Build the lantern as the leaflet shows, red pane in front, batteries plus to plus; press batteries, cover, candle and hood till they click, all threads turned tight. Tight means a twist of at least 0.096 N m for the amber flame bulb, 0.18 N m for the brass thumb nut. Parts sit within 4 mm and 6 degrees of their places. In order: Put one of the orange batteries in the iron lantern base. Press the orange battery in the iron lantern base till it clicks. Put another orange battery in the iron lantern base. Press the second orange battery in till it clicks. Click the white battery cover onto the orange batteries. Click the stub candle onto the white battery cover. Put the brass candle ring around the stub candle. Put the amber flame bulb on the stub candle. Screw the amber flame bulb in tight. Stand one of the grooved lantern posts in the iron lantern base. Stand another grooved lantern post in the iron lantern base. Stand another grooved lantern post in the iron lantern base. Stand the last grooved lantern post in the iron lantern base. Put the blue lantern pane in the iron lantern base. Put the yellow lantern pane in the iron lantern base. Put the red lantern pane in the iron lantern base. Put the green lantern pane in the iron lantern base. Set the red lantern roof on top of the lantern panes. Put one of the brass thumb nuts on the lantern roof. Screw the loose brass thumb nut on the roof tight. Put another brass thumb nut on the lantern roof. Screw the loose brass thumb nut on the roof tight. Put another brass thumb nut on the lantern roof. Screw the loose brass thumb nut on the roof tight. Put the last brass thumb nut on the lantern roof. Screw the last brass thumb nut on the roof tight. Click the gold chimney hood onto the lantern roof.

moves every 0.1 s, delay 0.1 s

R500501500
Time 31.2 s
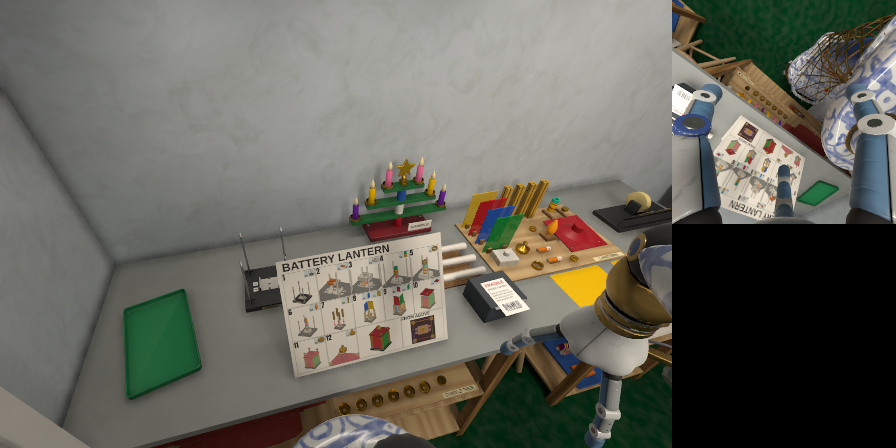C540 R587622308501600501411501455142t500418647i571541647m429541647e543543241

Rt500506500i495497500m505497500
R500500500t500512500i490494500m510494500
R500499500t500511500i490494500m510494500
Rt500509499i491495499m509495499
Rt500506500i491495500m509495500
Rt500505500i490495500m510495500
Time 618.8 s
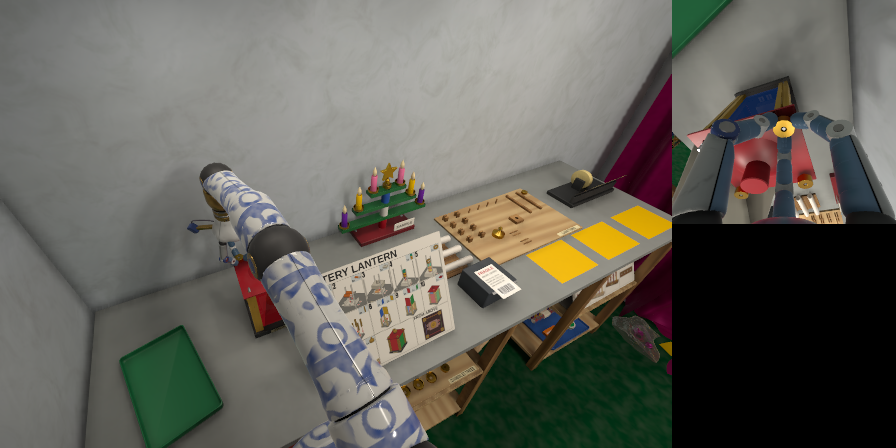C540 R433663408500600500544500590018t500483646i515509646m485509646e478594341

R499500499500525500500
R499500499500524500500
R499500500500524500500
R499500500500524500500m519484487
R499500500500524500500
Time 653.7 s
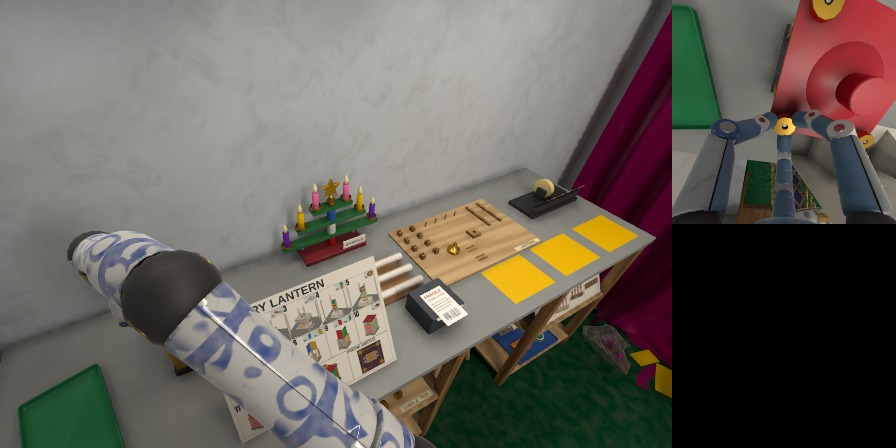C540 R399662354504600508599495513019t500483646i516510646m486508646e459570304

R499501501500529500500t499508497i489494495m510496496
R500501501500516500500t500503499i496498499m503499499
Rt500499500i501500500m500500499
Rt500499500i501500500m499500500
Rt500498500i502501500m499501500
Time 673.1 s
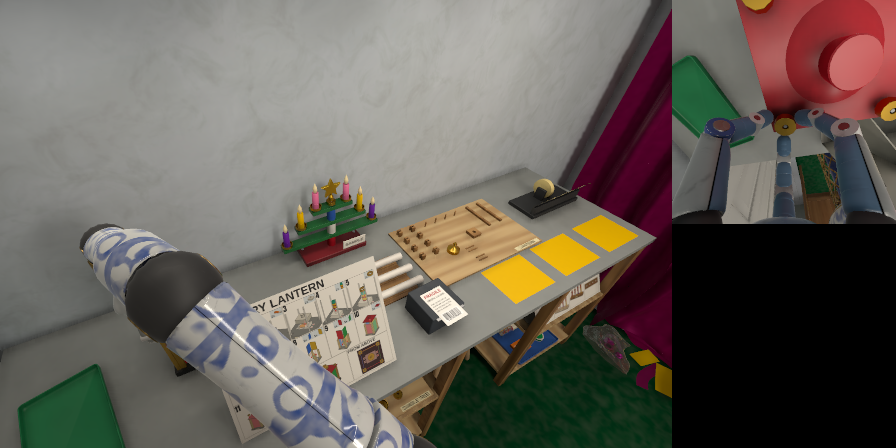C540 R399662354500600499598500482030t500477647i520512647m480511647e458572306

R501500500500446500500
R501501500500442500500
R501501501500441501500
R501501501500441501500
R501501500500442500500
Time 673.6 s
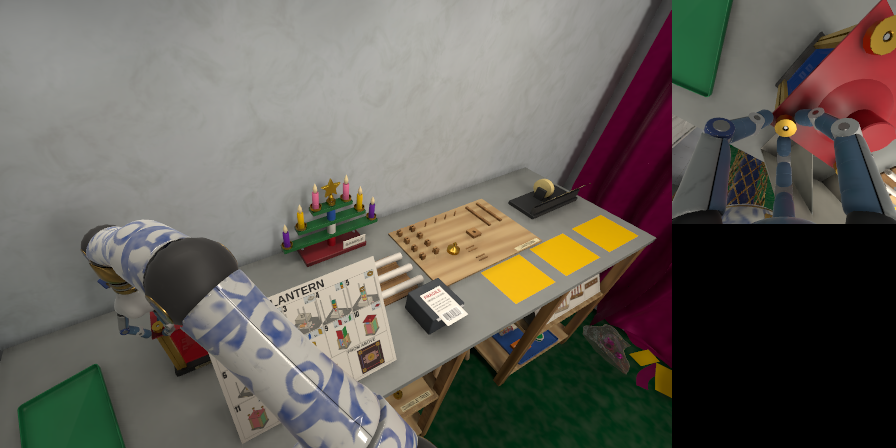C540 R399662354499600500563501578030t500477647i520512647m480511647e463571311

R501501500500441500500
R501501501499441500500
R501501501499441500500
R500501501499441500500
R500501501500441501500
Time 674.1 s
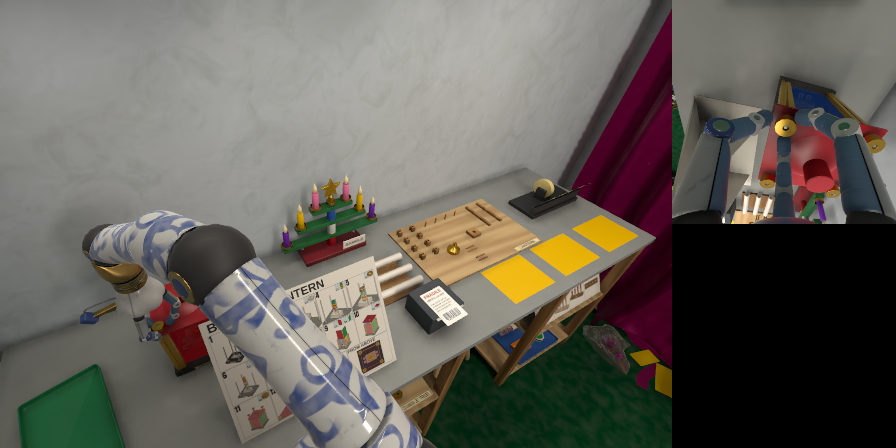C540 R400662354500600500470500595030t500477647i520512647m480511647e466571316

R500501501500441501500e509503514
R499501501500441500500
R499501501500442500500
R499501500499441500500
R500501500500441500500
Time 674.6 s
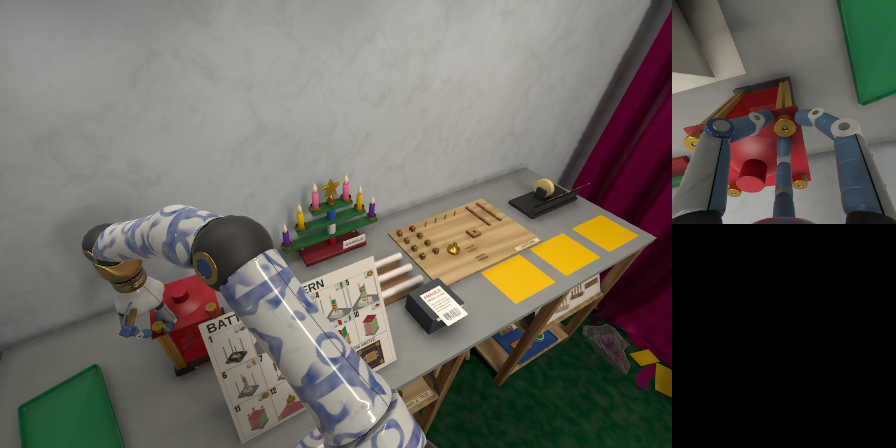C540 R400662355499600500401499517030t500477647i520512647m480511647e470573322

R499501500500441500500
R499501499500441500500
R499501500500442500500
R500502499499441500500
R500502499499441500500
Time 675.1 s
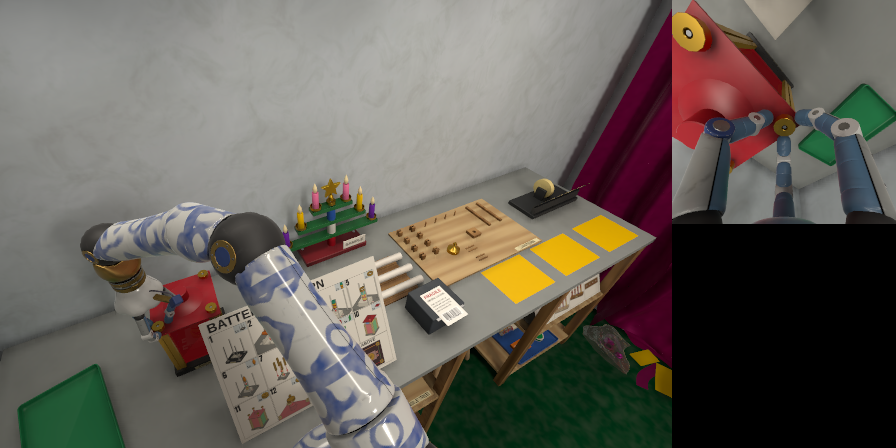C540 R399662355500600500439500420030t500477647i520512647m480511647e472576328

R500501499500441501500
R500501499500441501500
R500501499500443500500
R499501499500455500500e505507508
R500501499500468501500t500503500i497499500m502499500
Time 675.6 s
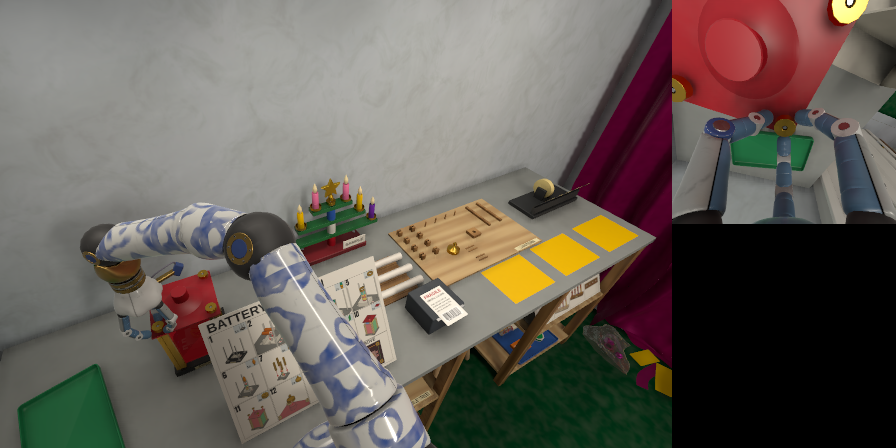C540 R399662354500600500542500409030t500477647i520512647m480511647e475580332

R501501500500483501500t500505500i496497500m504498500
Rt500505500i495497500m504498500
Rt500505500i499499500m504498500
Rt500500499m504498500
Rt500500499i500500499m504498500
